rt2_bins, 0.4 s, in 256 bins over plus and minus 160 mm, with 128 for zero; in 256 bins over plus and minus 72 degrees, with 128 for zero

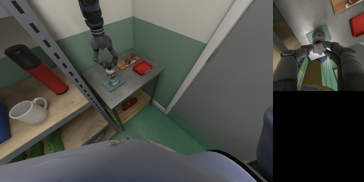R 583 256 1018, 0 0 -100, 39 -92 0, 32, tips 0 -27 177, 15 26 178, -15 28 178. Base. Camera 129 9 1397, 57 8 -82, 13 -99 0

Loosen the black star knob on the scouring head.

0 127 128 128 128 128 188 226 128 128 128 128 128 128 128 128 128 128 128 128
